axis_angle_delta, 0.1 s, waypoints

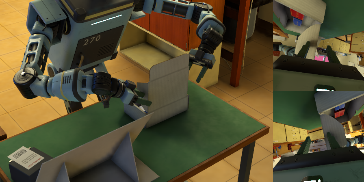R 595 -134 164, 23 81 -54, -96 29 1, 56. L 592 128 163, 24 -80 -55, 96 29 0, 56. Base. Camera 1732 -1093 1145, -66 53 -54, 63 78 0

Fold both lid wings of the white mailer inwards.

right position: 0.1 2.1 -0.4; rotation: 0.62 -0.21 0.75 19.4; gripper: 5.3
left position: 0.1 -2.1 -0.4; rotation: -0.62 -0.22 -0.76 19.9; gripper: 5.3
base: 0.0 0.0 0.0
